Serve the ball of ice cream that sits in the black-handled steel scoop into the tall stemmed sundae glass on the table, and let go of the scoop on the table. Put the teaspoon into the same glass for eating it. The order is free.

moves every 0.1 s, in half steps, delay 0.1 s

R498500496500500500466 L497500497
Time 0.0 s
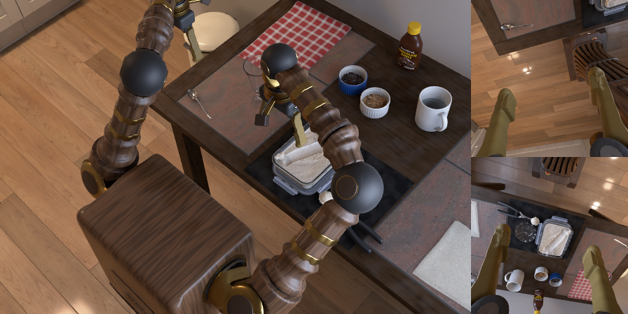C553 R501783471500600500429500571100e529743401 L441783542499600498571500429100e429726464

R504506496500504503500
R512516492501512508500
R526532486501520517500
R539544481501530523500
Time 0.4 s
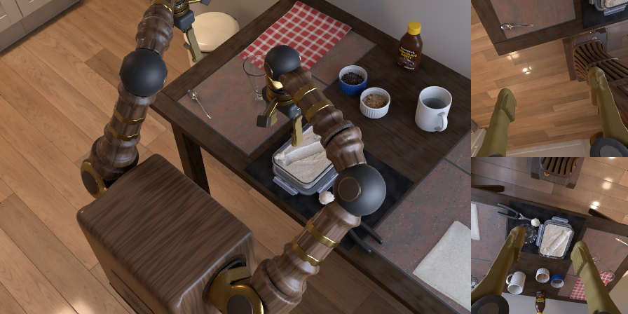C553 R503785470496600500433498574066e532745400 L441783542498600498570500429100e429726465

R547554477502536525500
R550558477500538527500
R550560477500538530500
R550560477500538530500
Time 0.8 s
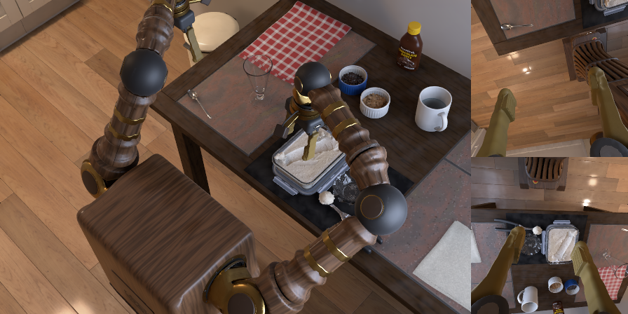C553 R511794467482598503451488586066e542753392 L441783542498600498570500429100e429726465

R550562477500540530500
R548562479502540528500
R548562479502540528500
R547562480502538528500
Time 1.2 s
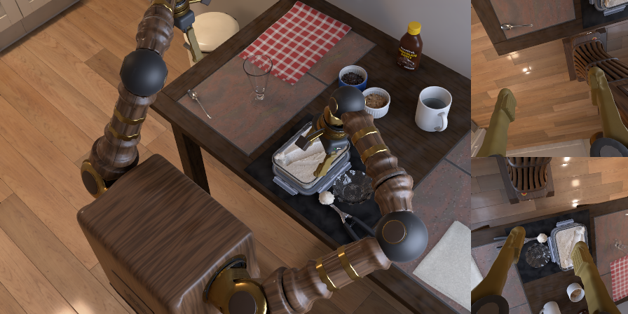C553 R520805464466594509474481595066e550762382 L441783542498600498570500429100e429726465

R547562480500538530500
R547564480500540530500
R547564480500540530500
R546564482502540528500
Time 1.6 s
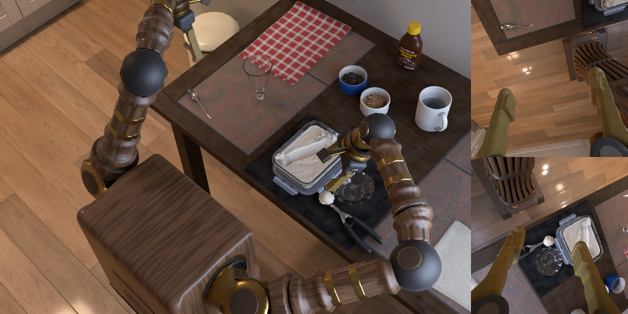C553 R528815461454587519500479598066e555772373 L441783542498600498570500429100e429726465

R546566485502538528500
R544566486502540528500
R543568485502540528500
R543568485502540528500
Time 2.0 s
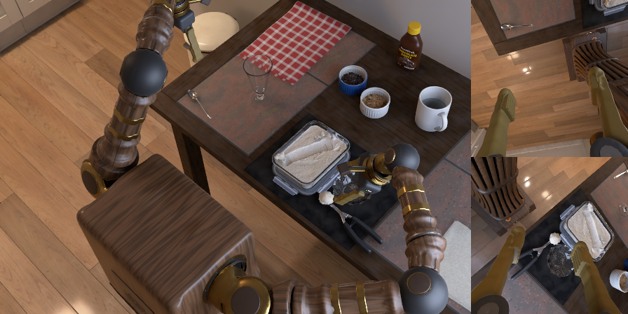C553 R536827459446578530525480595066e557782364 L441783542498600498570500429100e429726465

R540570485502540528500
R540570488500540530500
R538574488500540530500
R535574491502538528500
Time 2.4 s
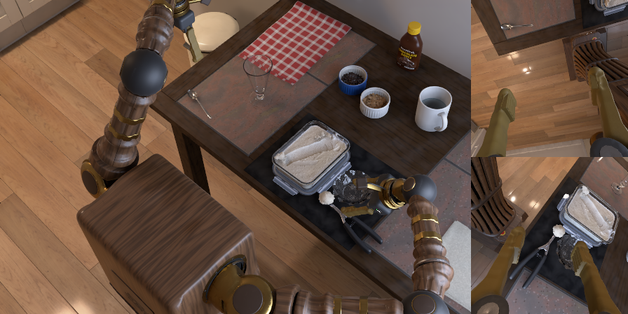C553 R542837457442570542546485588066e558788358 L441783542498600498570500429100e429726465

R531576492502538528500
R528576495502540528500
R522580496500536527500
R517584499500532521500
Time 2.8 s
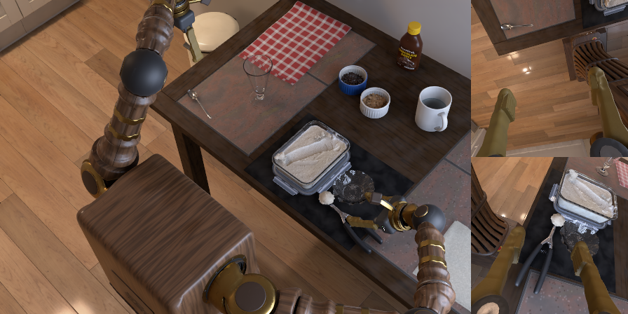C553 R548851457442558557568496574066e558798353 L441783542498600498570500429100e429726465

R510580501501522514500
R502570504
R497548503
R496526502
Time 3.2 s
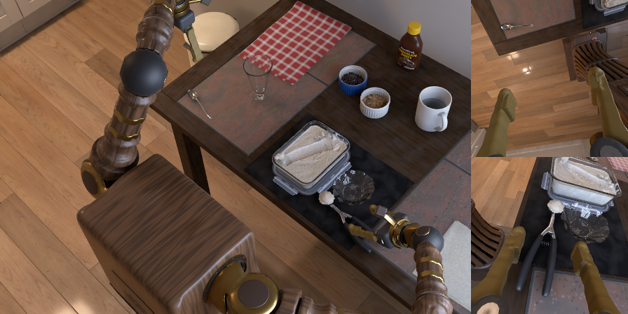C553 R549864458444554562574500567066e558804353 L441783542498600498570500429100e429726465

hold
hold
hold
hold
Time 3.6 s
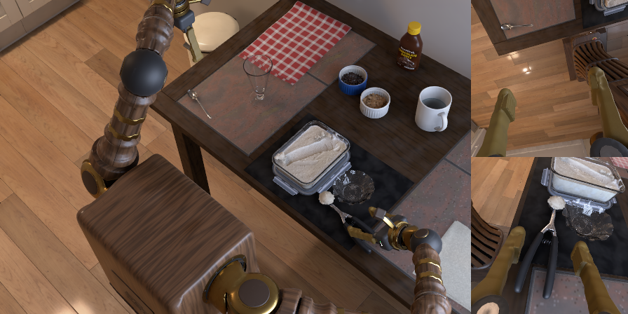C553 R549865458444554562574500567066e558805354 L441783542498600498570500429100e429726465

hold
R496496496
hold
hold
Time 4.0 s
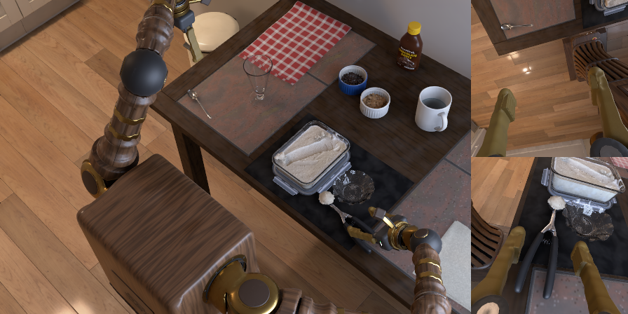C553 R549865458444554562574500567066e558805354 L441783542498600498570500429100e429726465

hold
R496500499
R492512506
R485528516499500501500e506532548
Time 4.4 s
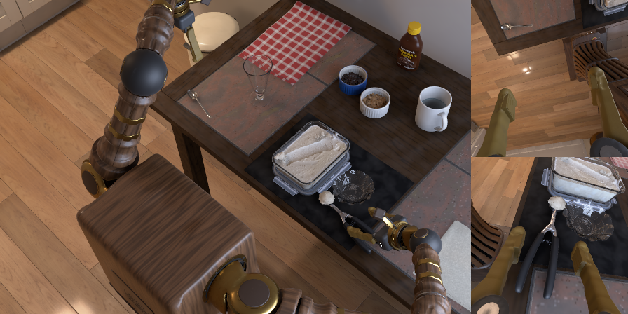C553 R549865458444554562574500567066e558805354 L441783542498600498570500429100e429726465

R483540522e505544552
R483544525e503546554
R486542519
R487536515
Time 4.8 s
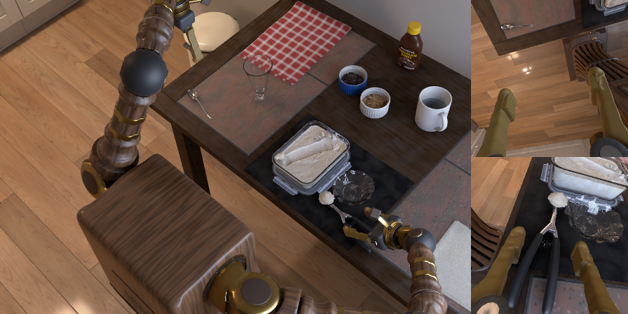C553 R547871461443554562574501567066e558809357 L441783542498600498570500429100e429726465

R491530510
R492524506
Re499526531
hold
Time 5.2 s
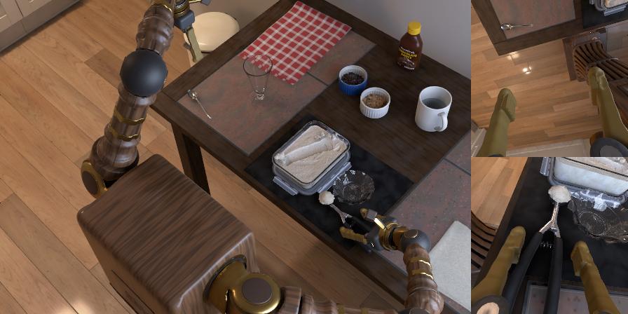C553 R546877464443554562574501567066e558813361 L441783542498600498570500429100e429727465

hold
hold
hold
R497498497500502500472
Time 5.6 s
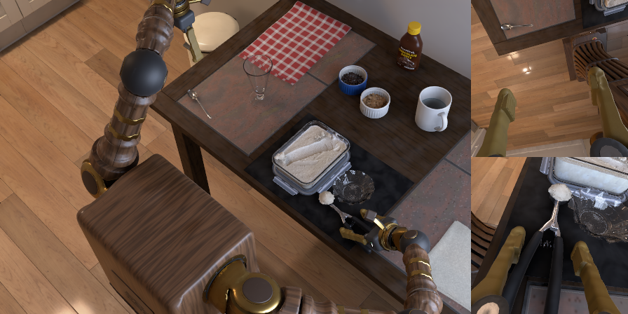C553 R546877464444554562574501567066e558814360 L441783542498600498570500429100e429726465

hold
hold
hold
hold
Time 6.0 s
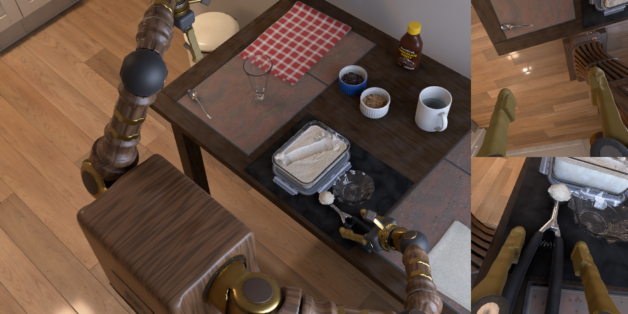C553 R545877464444554563575501566066e558814360 L441783542498600498570500429100e429726465

hold
hold
hold
hold
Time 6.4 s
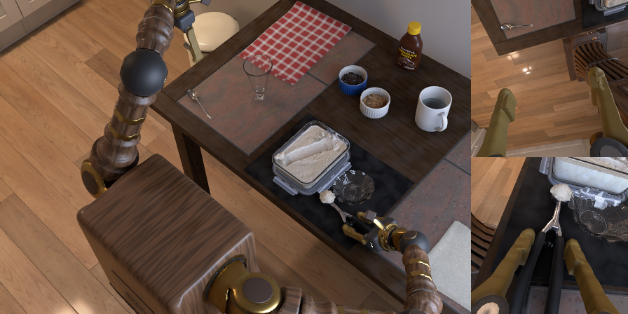C553 R545877464444554563575501566042e558814360 L441783542498600498570500429100e429726465

hold
R497494497
R497472495
R494444495
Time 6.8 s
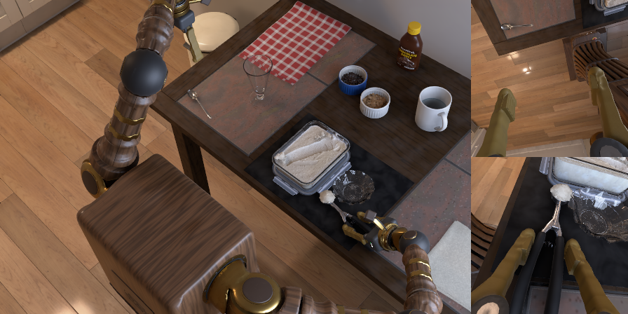C553 R545876464444554563575501566042e558814360 L441783542498600498570500429100e429726465

R490408499496502502500
R482382508493506505500
R476366521489510506500
R467366535486514509500
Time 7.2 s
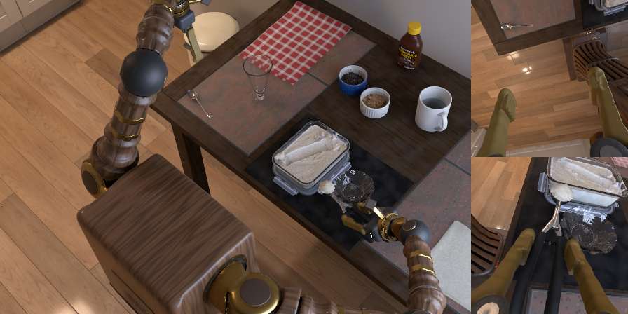C553 R544860465445555563577504564042e558805357 L441783542498600498570500429100e429726465

R456374552484518512500
R447386568480522517500
R437404583474526520500
R431418593473528524500
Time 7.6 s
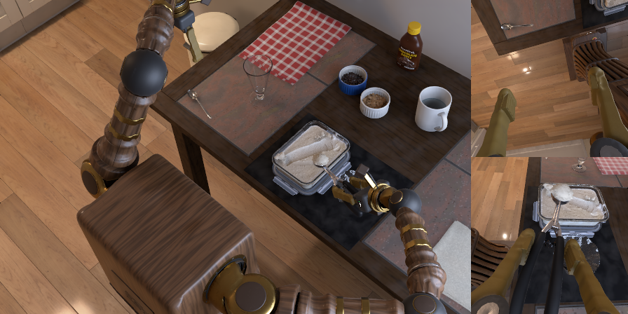C553 R536840475448558562583518553042e559793364 L441783542498600498570500429100e429726464

R425436599472530526500
R425446602473530527500
R426456605473530527500
R424464607473530530500
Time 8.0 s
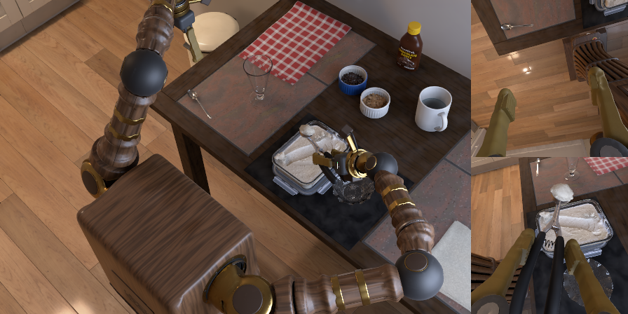C553 R524831492449560561586538535042e557782382 L441783542498600498570500429100e429726464

R424468607475532531500e465492632
R426474608476532533500e461510631
R427476606479532532500e459526624
R427478606479532532500e452530623
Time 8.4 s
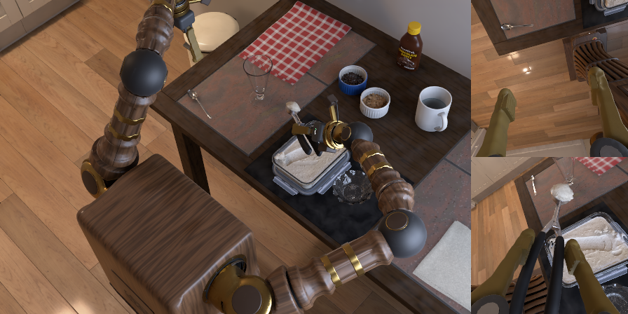C553 R512827510448560561582556513042e551778401 L441783542498600498570500429100e429726464

R427480606481532534500e447538616
R430480606481532534500e442546614
R431484605482532535500e434546610
R433486603484532536500e429556611
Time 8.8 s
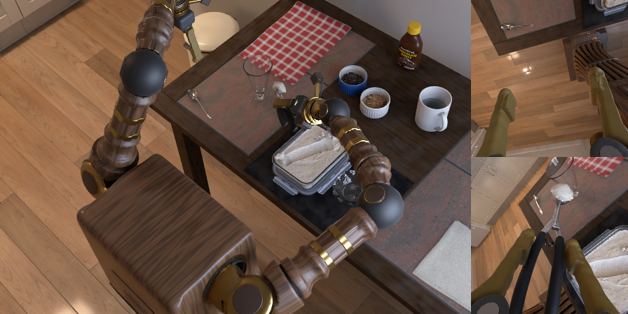C553 R501824528448558562570571492042e542780418 L441783542498600498570500429100e429726464

R434486602485530538500
R437488602485530538500
R442490596487530536500e406566593
R447494587486528533500
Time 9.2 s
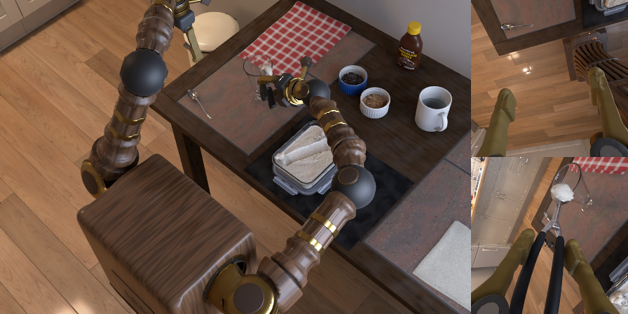C553 R490822546447553566551582475042e530786433 L441783542498600498570500429100e429726464

R456496568490524529500
R467496549493518523500
R480498525497512513500
R491498508499508507500
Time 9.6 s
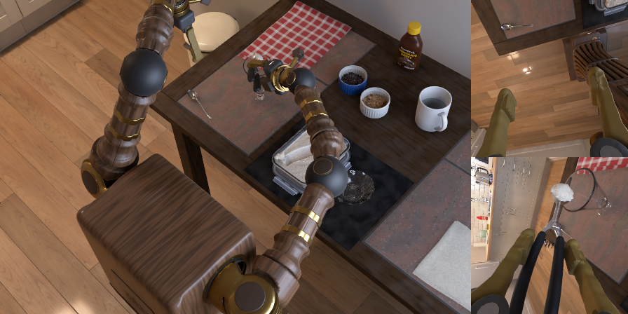C553 R484822557447550569536587465042e519790441 L441783542498600498570500429100e429726464

R496498496500504503500
hold
hold
hold
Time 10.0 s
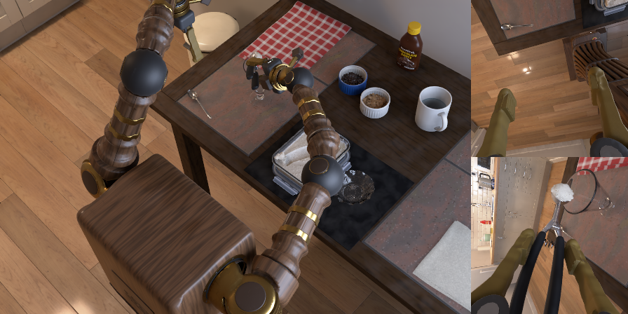C553 R484822557447549569534587464042e518791441 L441783542498600498570500429100e429726464

hold
R498496493499504507500
R498496496498508514500
R499496499494514524500
R499496499493518532500e487546512
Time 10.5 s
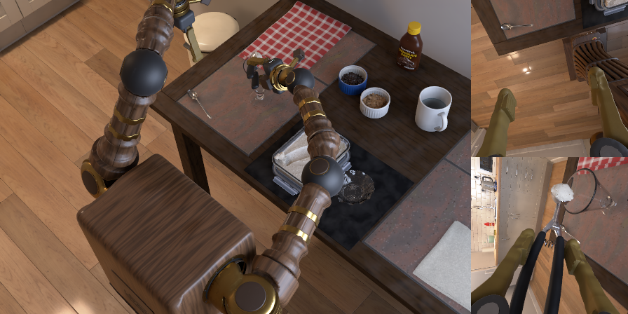C553 R484822558446547570527589462042e518792441 L441783542498600498570500429100e429726465

R499498499491520537500
R500500500490522539500
R499502501490522539500
R499502501491524537500
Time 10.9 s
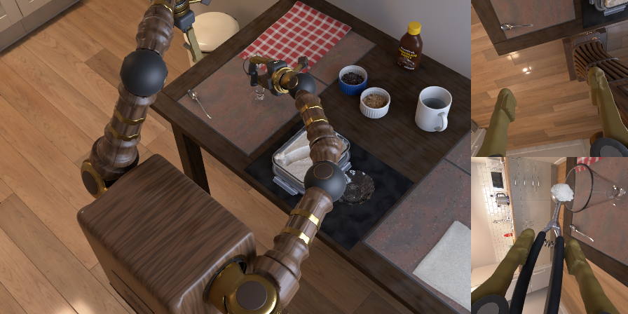C553 R485822559445539574502589455042e520797441 L441783542498600498570500429100e429727465

R497504503494522534500
R500506503493522532500e482550511
R497508503495520530500
R499512501495518527500
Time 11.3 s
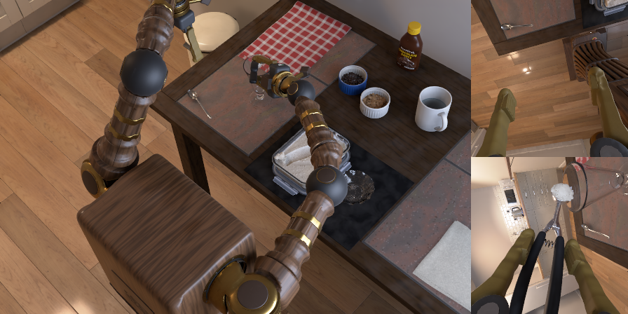C553 R485824561448532579479585452042e521801440 L441783542498600498570500429100e429726465

R499514501496516523500
R499516501496514520500
R497518503497514516500
R497522503498512514500
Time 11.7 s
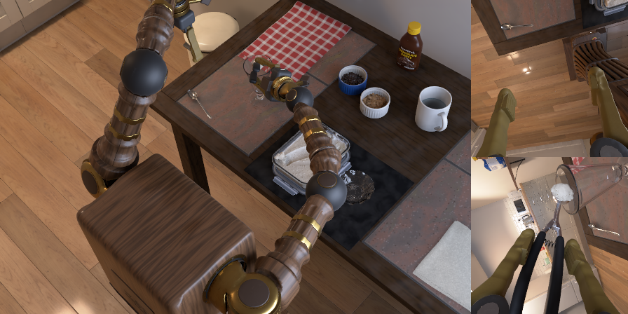C553 R486828563451528582465580452042e520805440 L441783542498600498570500429100e429726465

R497520500499508510500
R497520497499506507500
R496510496
hold
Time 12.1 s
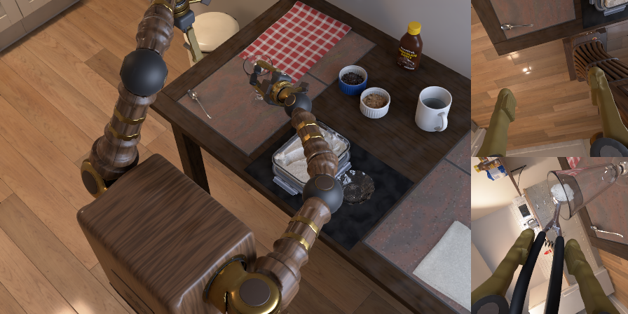C553 R486832564453526584459578452042e519808441 L441783542498600498570500429100e429726464

R497496492501502501500
hold
hold
hold
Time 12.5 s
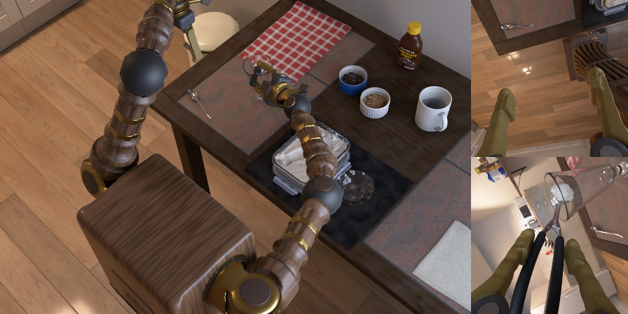C553 R486832564453526584458577453042e518810441 L441783542498600498570500429100e429726464

hold
R497492492499500499490
hold
hold
R495492490501500499490
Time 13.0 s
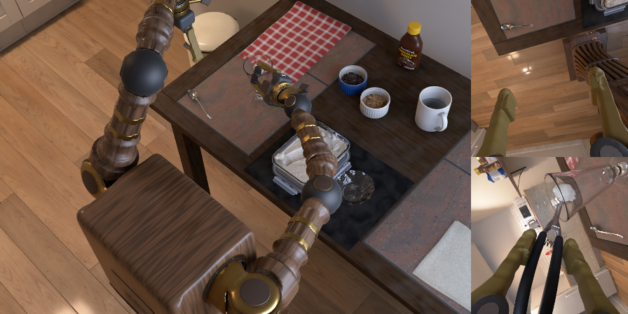C553 R486832565453526584458577452037e518809441 L441783542498600498570500429100e429726465

R495492490501500499490
R495492490501500499490
R495494490501500499490
R495494490500500500490
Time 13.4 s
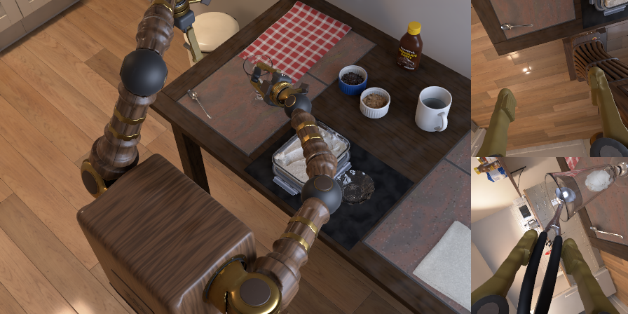C553 R486832565453526584458577452034e518809441 L441783542498600498570500429100e429726465

hold
hold
hold
R495468485508500494500
R493446478515498486500
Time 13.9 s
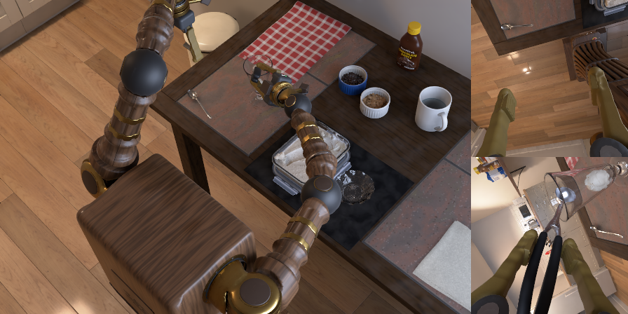C553 R486832565452526584458577452034e518809441 L441783542498600498570500429100e429726465

R494430471520492478500
R492432469522486469500
R494444473522480463500
R493458475519478461500
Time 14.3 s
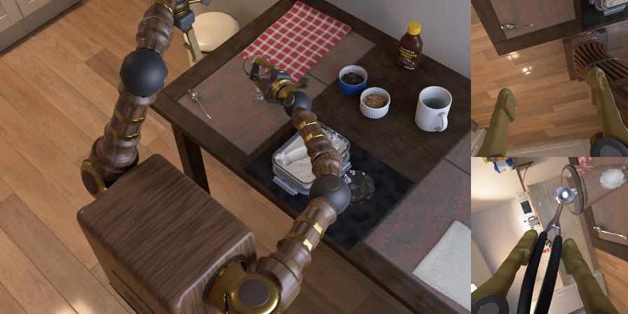C553 R485823561451523584470586459034e524804438 L441783542498600498570500429100e429726465

R494474479516478458500
R494486479516478458500
R496494480513476458500
R499498477513476458500
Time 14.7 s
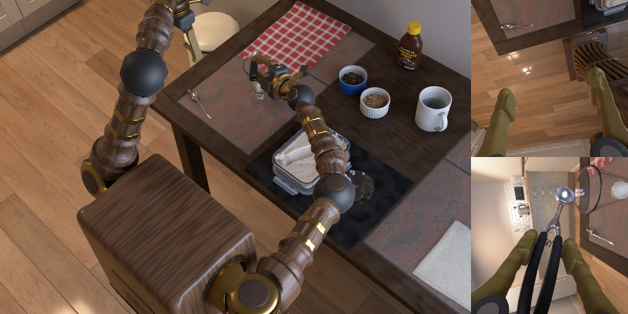C553 R485820559447527580497594466034e524803438 L441783542498600498570500429100e429726465

R503500473512476457500
R506500466513478458500
R512500457513478458500
R518500446513478458500
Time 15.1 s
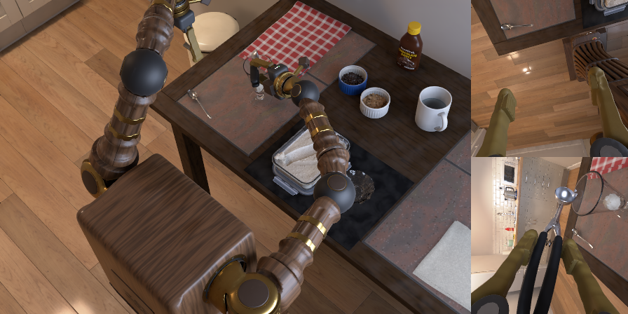C553 R486820555443535575523594474034e527801436 L441783542498600498570500429100e429726465

R527502433513476458500
R533502420513476458500
R544506405515476459500
R549508394516476461500
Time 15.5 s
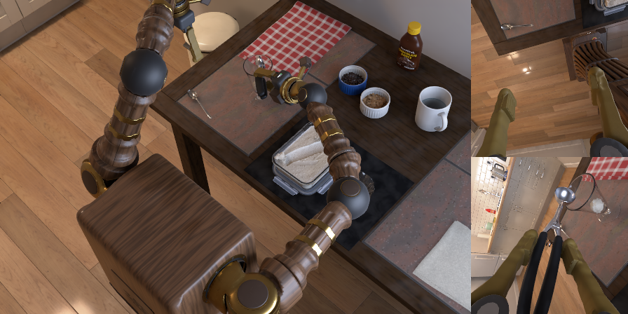C553 R491821545443542571547587486034e536799428 L441783542498600498570500429100e429726465

R556512386516474461500
R559514382516472461500
R562516379518472462500
R563518377518472462500
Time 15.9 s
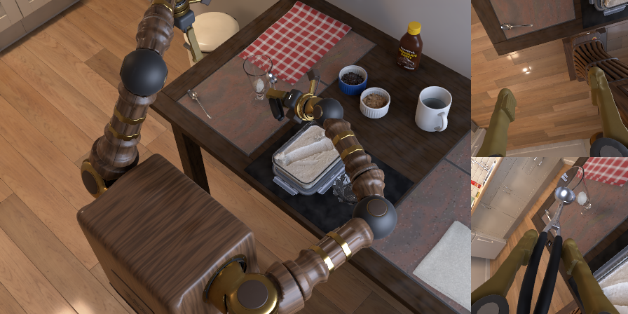C553 R500823527444548567567575503034e548799412 L441783542498600498570500429100e429726465

R566520377519472463500
R566520377519472463500
R568522376521472465500
R569524374523474465500
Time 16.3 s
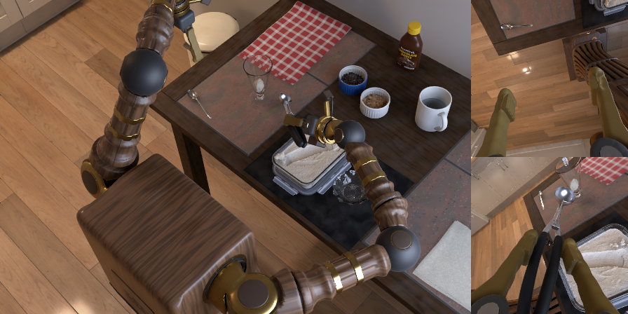C553 R512827507444553564579558521034e556802393 L441783542498600498570500429100e429726465

R569528374523474465500
R569534377525474466500
R568542378524474467500
R565550381524476467500
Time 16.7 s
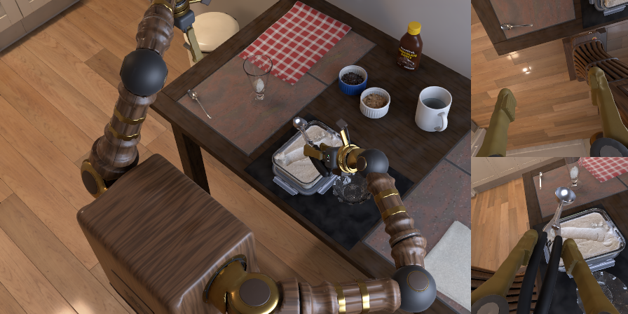C553 R522831490446555564584539538034e559806377 L441783542498600498570500429100e429726465

R563562387524478470500
R557574393524478473500
R551592406521480476500
R542604420517482481500
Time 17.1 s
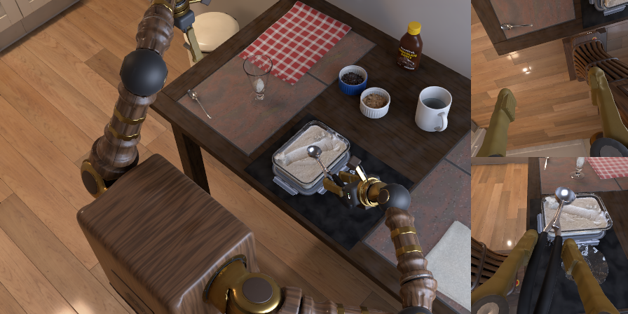C553 R534842469447555565582516555034e557812354 L441783542498600498570500429100e429726465

R533610439513486485500
R524610455511488488500
R518602471508492491500
R513592482505494494500
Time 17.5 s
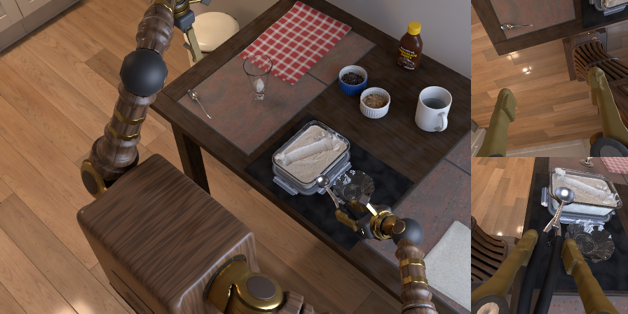C553 R540860460446554565578504562034e554818348 L441783542498600498570500429100e429726465

R508578491504498496500
R504566496
R501550499
R500536500
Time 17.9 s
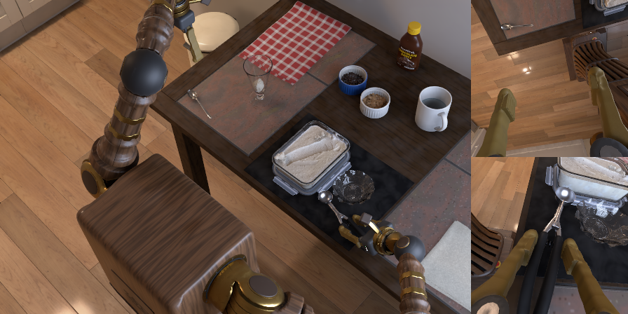C553 R542873458446553565577501563034e553823349 L441783542498600498570500429100e429726465

R500522500
hold
hold
hold
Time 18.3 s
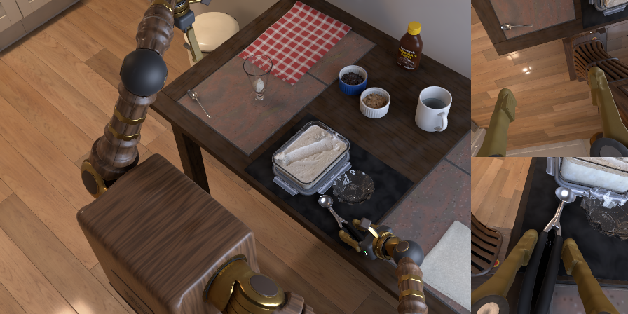C553 R542877459446554565577501563034e553825350 L441783542498600498570500429100e429726465

R499498499500498500532 L498514509500492500460
R500496497 L496530523500482500460
R501476493 L494554540500470500460
R504450490 L492568551503462500462
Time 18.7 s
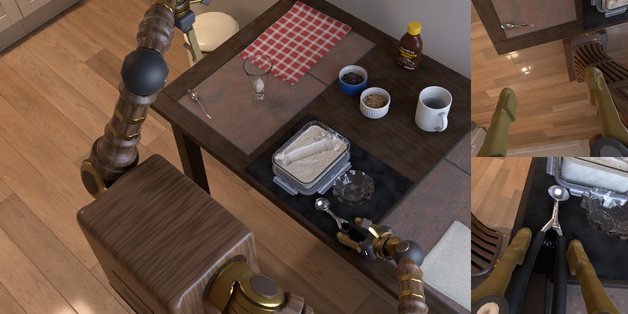C553 R542877459446554565577501564065e553824350 L441786544498600498574500433079e430727468

R513418479 L491578556503456500500
R521398470 L491584556503452500500
R528384463 L492588557503452500500e542558591
R529386459500500500500 L493588556503452500500
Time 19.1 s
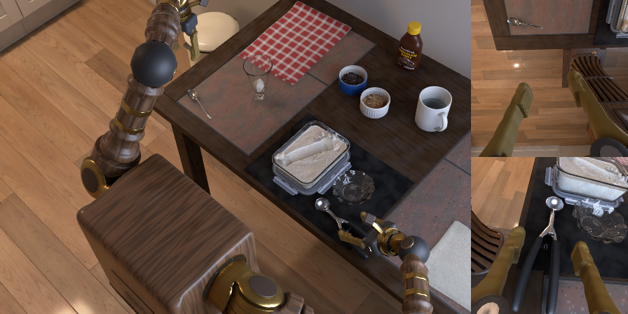C553 R545864456446554565577501564066e553817345 L440799554499600498589500454050e434732478

R527402460 L492588554503452500500
R521424468 L492590551503452500500
R513454479 L492592549503452500500
L494594546503454500500
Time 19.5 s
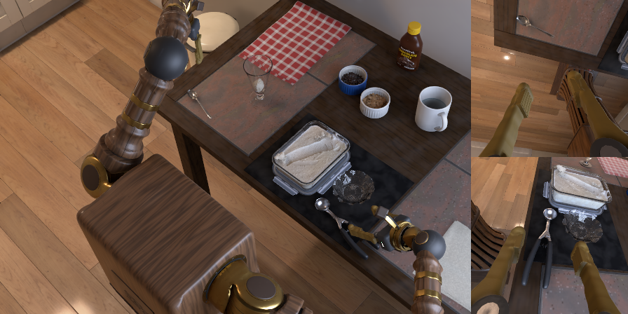C553 R549849450446554565577501564066e552811340 L439814563499600499598500480050e438740489

L494594543501454499500e530580580
L494596540501454499500e529584576
L494598537503452500500
L494600534503452500500
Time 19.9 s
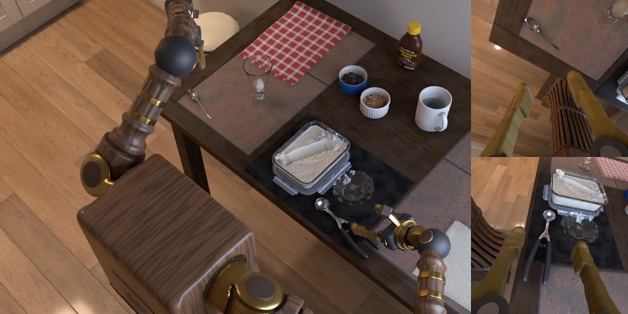C553 R550847449446554565577501564066e552811340 L438828570500600499600500503050e441747496

L495600530503452500500
L495600527503452500500
L496600523503452500500
L495602517503454500500
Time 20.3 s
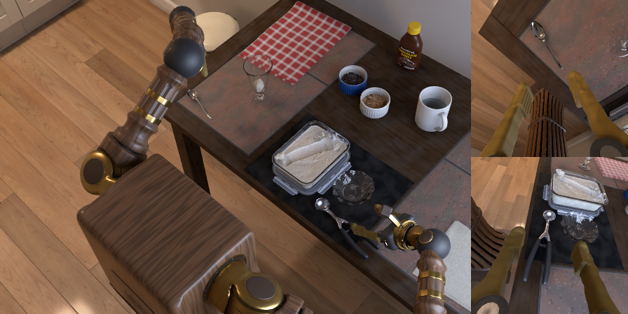C553 R550847449446554565577501564066e552811340 L438847576500600499594501534050e444760507

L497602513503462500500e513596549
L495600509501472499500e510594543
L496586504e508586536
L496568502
